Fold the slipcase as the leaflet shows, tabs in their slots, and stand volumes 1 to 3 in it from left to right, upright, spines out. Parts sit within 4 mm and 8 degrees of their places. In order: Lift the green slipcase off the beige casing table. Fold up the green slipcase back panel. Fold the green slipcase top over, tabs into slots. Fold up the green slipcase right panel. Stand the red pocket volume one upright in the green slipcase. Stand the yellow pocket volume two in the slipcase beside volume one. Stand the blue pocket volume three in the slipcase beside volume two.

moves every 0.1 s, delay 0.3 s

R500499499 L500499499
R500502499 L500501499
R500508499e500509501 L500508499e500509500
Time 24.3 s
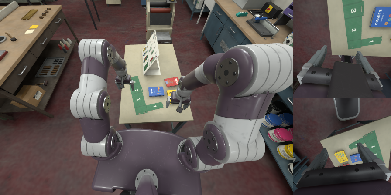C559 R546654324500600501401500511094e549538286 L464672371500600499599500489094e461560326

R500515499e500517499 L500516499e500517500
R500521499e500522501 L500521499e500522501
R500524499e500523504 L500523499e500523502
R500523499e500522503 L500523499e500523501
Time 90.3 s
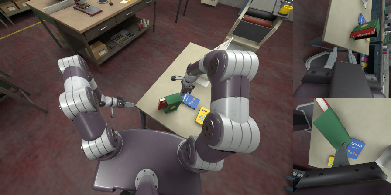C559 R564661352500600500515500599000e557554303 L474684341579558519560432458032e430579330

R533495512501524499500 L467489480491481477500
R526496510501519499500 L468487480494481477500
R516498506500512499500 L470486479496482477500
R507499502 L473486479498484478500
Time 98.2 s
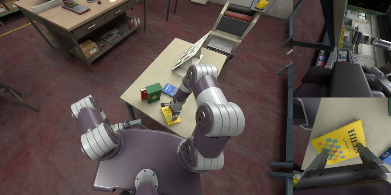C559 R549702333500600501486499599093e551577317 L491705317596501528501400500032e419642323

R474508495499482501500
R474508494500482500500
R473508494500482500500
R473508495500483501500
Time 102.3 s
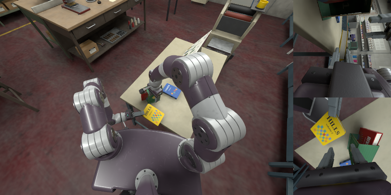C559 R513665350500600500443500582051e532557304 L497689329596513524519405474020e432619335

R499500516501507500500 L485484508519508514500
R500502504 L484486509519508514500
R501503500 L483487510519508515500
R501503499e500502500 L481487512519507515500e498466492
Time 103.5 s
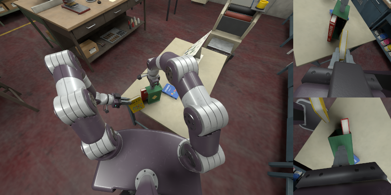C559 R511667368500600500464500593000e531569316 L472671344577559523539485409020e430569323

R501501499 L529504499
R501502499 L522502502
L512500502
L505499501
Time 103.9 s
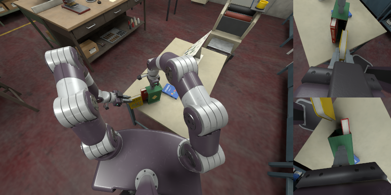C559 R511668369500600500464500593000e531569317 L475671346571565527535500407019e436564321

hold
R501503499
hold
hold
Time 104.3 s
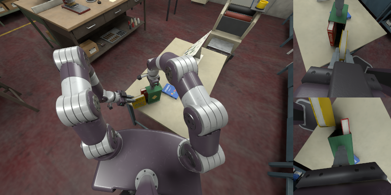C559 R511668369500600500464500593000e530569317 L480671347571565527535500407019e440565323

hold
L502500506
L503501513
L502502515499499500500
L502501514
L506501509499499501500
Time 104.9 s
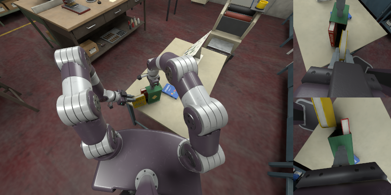C559 R511668369500600500464500593000e530569317 L480672349571565527535500406019e441565324

L510500505499499503500
L512500503499500504500
L512499503499500503500
L511499505499500502500
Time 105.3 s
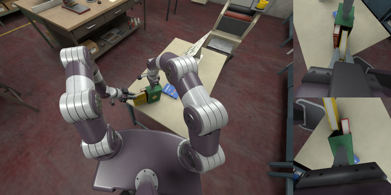C559 R511668369500600500464500593000e531569317 L482673354570566526537498407019e443567326

L510498506
L510498507500501500500
L510498508
L511499507500501500500
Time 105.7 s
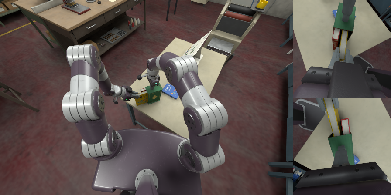C559 R511668369500600500464500593000e530569317 L487673357567570525537499407019e449565326

L512499506
L514498506
L515498506
L516499506
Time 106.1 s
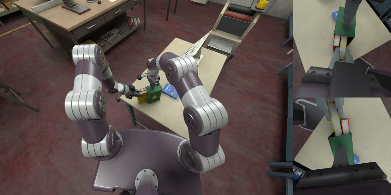C559 R511668369500600500464500593000e530569317 L491673360567571524535498406019e453565327

L515499505
L511498503
L508499502
L502499500
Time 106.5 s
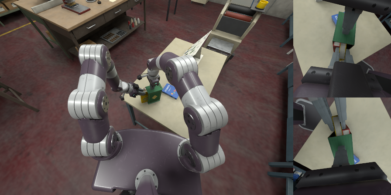C559 R511668369500600500464500593000e530569317 L497673363567571524535498407019e457566328

hold
hold
hold
L500499499500500500512
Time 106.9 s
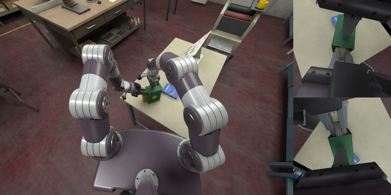C559 R511668369500600500464500593000e530569317 L500673363567570524535498406019e459566328

hold
hold
hold
L499499499
L490497495
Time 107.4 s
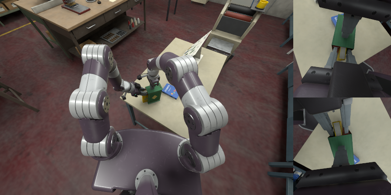C559 R511668369500600500464500593000e530569317 L500673363567571524535498406031e459566328

L480494491
L472492485499500499500
R500502498 L469493479495498497500
R500497498 L478508474487494493500
R502491498500500500500 L490525470480491489500
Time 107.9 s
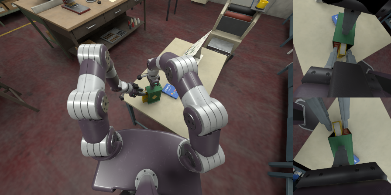C559 R511668369500600500464500593000e530569317 L495672362567570524535498406031e456565327

R509487503501499500500 L497532468477489486500
R518488507500496499500 L500531467477488485500
R531492512500493498500 L502528468478489485500
R542497516501490498500 L503526469478489484500
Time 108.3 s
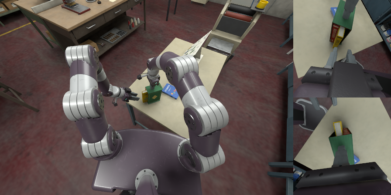C559 R511667369500600500464500593000e531568316 L486674353571568519541483410031e445568329

R549501520502488498500 L505523471479489483500
R551506521502488497500 L506521473480489483500
R547520519501489497500 L506519474480489483500
R541534517501491498500 L507517476480489482500
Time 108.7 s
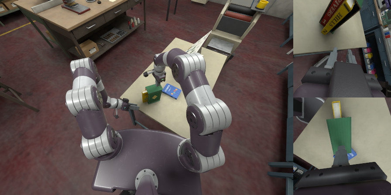C559 R524663374502600501455500589000e537567317 L486689337584553510545440434031e435589335

R537542515502492498500 L507515478481488481500
R535543514502492498500 L506514480482488481500
R533541513502492498500 L506513482484489481500
R530537512503493498500 L505512485486490482500
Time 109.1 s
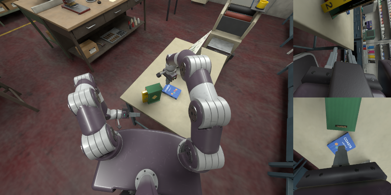C559 R544672383505600503441500581000e546575324 L488697326594531512533413465031e425612334

R523529509502495499500 L503509490489492486500
R516520506501496499500 L502506493493495491500
R509510503 L502503496496497495500
R503504501
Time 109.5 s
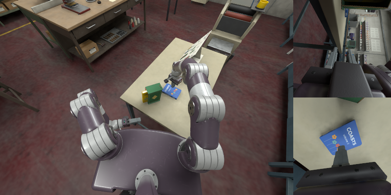C559 R558689389507600506432500573000e553590330 L491703319597507523509401493031e419635326

R501501500501500500500
hold
hold
R500500499501500500540
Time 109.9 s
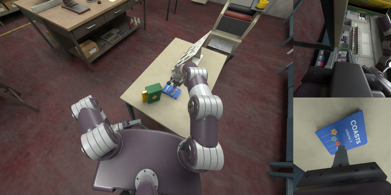C559 R562695391507600507430500571000e556596332 L491705317596500528500400500031e419642322

R498507499501500500540
R497513500500500500540
R498514500500500500540
R499512499500500500536
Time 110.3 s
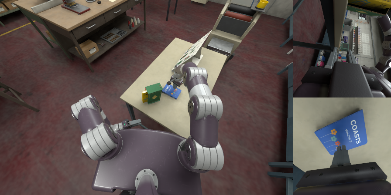C559 R563696391507599508430500571019e556596332 L491705317596500528500400500031e419642322

R500509499
R500507499
R501508498
R501507498
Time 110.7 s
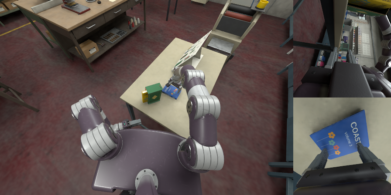C559 R562702392507599507430500571094e555601333 L491705317596500528500400500031e419642322

hold
hold
R501506498500500499500
hold
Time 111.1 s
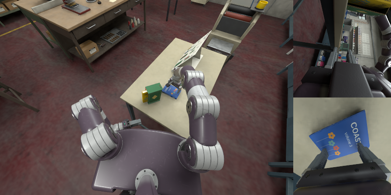C559 R562702393507599508430499571094e556602334 L491705318596500528500400500031e419642323

hold
R503509493498500501500
R505510487496500503500
R509511479494500504500
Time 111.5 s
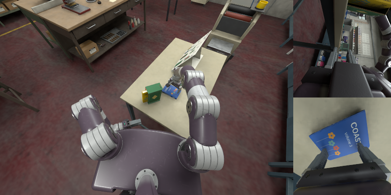C559 R562702393507599508430499571094e556602334 L491705318596500528500400500031e419642323

R511511474494500505500
R512511464495500504500
R512510456497499501500
R508510451
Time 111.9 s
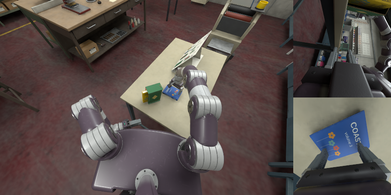C559 R564702389503600504429499571094e558601333 L491705318596500528500400500031e420642323

R503510451499500500500
R496510452
R490510452499501501500
R484510456499502501500
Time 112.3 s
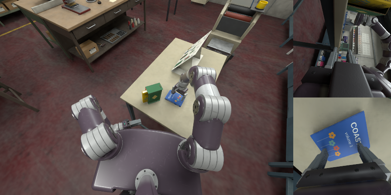C559 R568702372500600501428499570094e562592329 L491705318596500528500400500031e420642323

R479510456499502501500
R475510458500502501500
R472510461
R469510466
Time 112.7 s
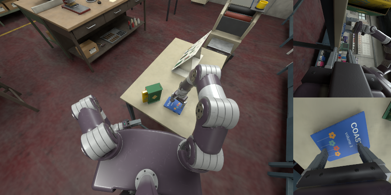C559 R562702354500600501429499570094e560583323 L491705318596500528500400500031e419642323

R465510470
R462510474
R460510478500499501500
R459510482500498501500
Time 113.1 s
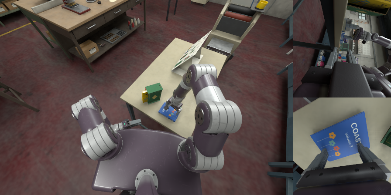C559 R550702341500600501430499571094e552579319 L491705318596500528500400500031e419642323

R459510486500498501500
R463510491500498501500
R469510493500498501500
R477510495500498501500
